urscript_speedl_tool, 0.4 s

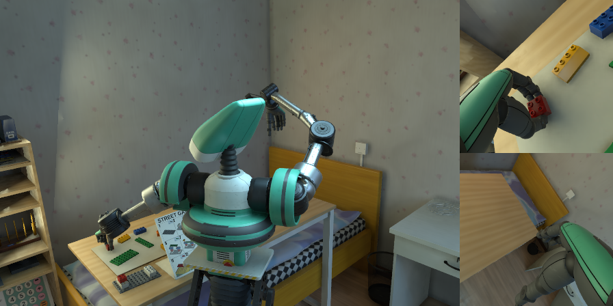R 183 384 1691, 0 100 0, 36 0 93, 96, tips 15 -12 123, 21 106 124, 4 106 125, -13 107 122, -28 104 102. L -655 948 1679, 2 100 0, 56 -1 -83, 26, tips 15 -28 124, 23 -68 125, 6 -69 124, -10 -40 59, -21 -40 53. Base. Camera 971, -1 27 96, 100 4 0

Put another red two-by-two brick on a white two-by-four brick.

speedl(in_tool([0.000, 0.000, 0.000, 0.00, 0.00, 0.00]), a=5) # right
rq_move(0) # right
set_thumb([0.000, 0.000, 0.000]) # right
set_index([0.000, 0.000, 0.000]) # right
set_middle([0.000, 0.000, 0.000]) # right
set_ring([0.000, 0.000, 0.000]) # right
set_little([0.000, 0.000, 0.000]) # right
speedl(in_tool([0.000, 0.002, -0.053, 0.00, 0.00, 0.00]), a=5) # left
rq_move(225) # left
set_thumb([0.000, 0.000, 0.000]) # left
set_index([0.000, 0.000, 0.000]) # left
set_middle([0.000, 0.000, 0.000]) # left
set_ring([-0.001, -0.002, -0.003]) # left
set_little([-0.001, -0.002, -0.003]) # left
set_base([0.000, 0.000, 0.000])
